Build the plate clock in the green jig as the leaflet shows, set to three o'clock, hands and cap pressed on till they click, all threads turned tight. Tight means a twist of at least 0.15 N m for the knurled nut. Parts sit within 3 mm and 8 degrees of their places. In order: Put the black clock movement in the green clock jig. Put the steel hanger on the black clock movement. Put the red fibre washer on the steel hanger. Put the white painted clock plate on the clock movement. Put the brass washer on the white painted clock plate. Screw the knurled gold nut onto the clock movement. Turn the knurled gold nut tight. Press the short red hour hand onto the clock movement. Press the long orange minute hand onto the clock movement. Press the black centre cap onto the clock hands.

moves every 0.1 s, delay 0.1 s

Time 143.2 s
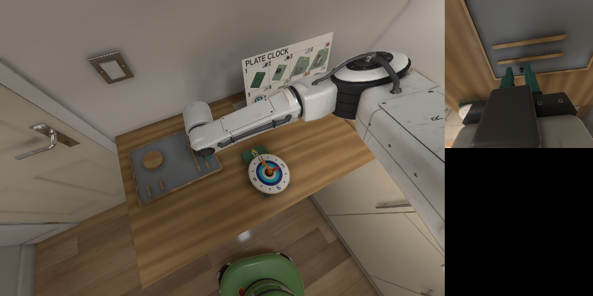C564 R482639312500600500454500589026e562548306 E490564

R508513506e502503499
R504515504
R502513501
R500509500
R500504500
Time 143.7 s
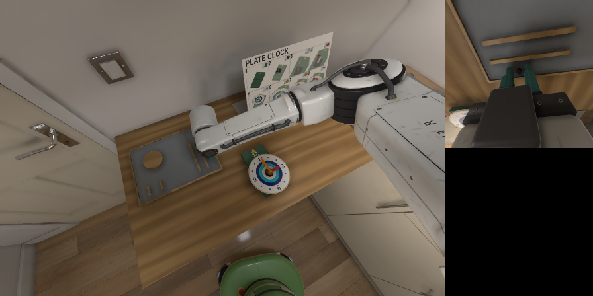C564 R485645315500600500454500589026e563551305 E490564

R500501500
hold
hold
R500499500500500500474
hold
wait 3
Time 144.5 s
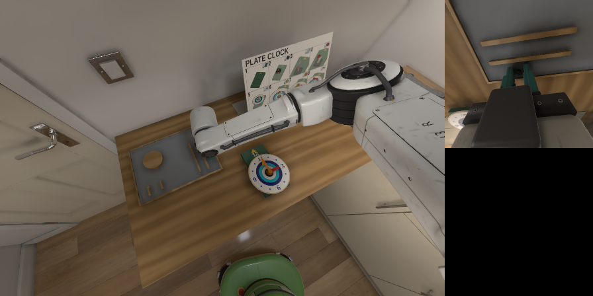C564 R485646315500600500454500589018e563551305 E490564

hold
hold
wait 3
R500490499
R501477499
R503463499
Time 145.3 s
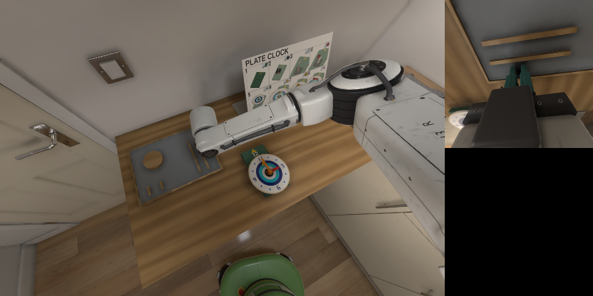C564 R485646315500600500454500589011e563551305 E490564

R508457497e513470505
R525468491
R542483485
R552495481
R553499480
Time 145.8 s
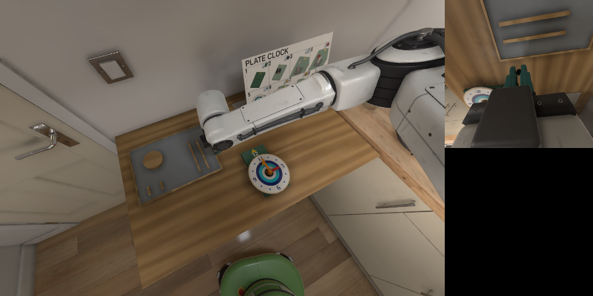C564 R495628311500600500454500589011e575540305 E490564

R553500480e547491481
R553500481
R553500481
R552500480
R550500481
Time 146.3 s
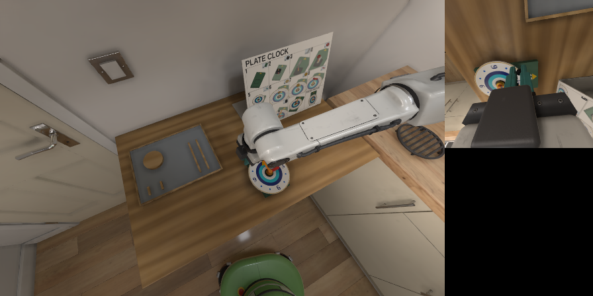C564 R523628301499600500454500589011e602536294 E490564

R545501483
R532505488
R518509493
R507508497
hold
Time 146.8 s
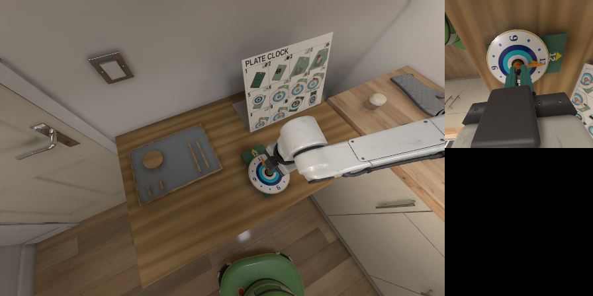C564 R542630293500600500454500589011e618533280 E490564

R500500500
hold
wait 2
R500502500
R500505500
R499507500
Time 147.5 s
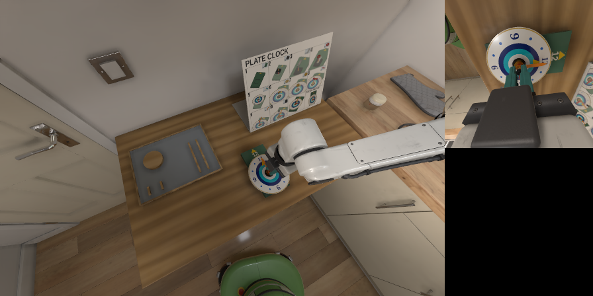C564 R543632293500600500454500589011e618534280 E490564

R500507500
R500505500
hold
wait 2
R500503500
R500505500
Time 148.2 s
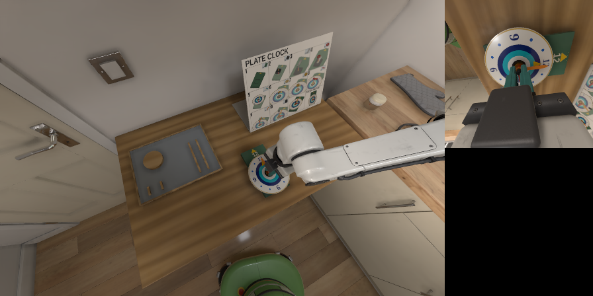C564 R543634293500600500454500589011e618536280 E490564

R500506500
R500507500
hold
hold
R500505500
R500503500
R500500500
R500498500
R500497500
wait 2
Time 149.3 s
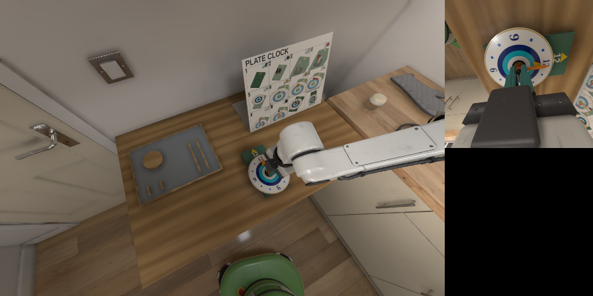C564 R543634293500600500454500589011e618536280 E490564

hold
hold
R500500500
R500502500
hold
hold
R500501500500500500529
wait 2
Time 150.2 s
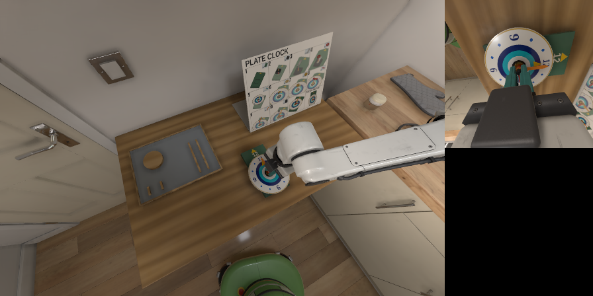C564 R543634293500600500454500589011e618536280 E490564

hold
hold
hold
hold
hold
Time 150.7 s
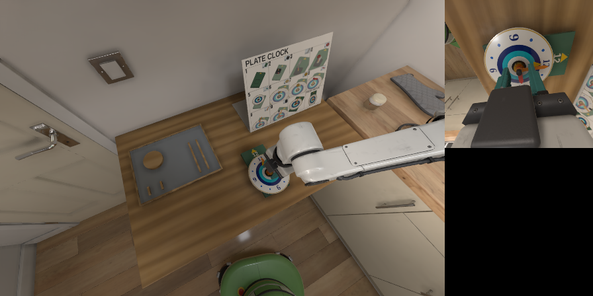C564 R543635293500600500454500589040e618537280 E490564

R500495500
R500486500
R506480503
R516479507e508471494
R527482513
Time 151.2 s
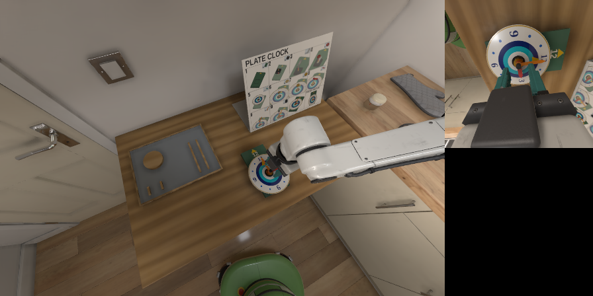C564 R545629294500600500454500589040e619532279 E490564

R538486518
R544489521
R545489521
R544489521
R542490520
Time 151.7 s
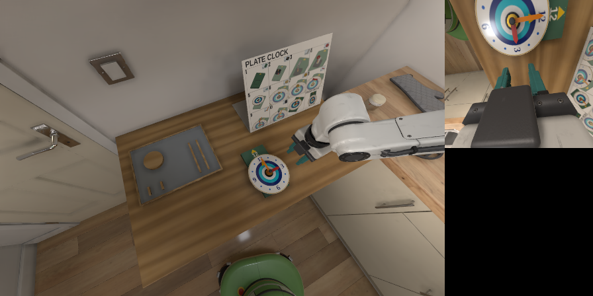C564 R565622304500600500454500589040e627517269 E490564

R535492517
R525494512
R515496507
hold
hold
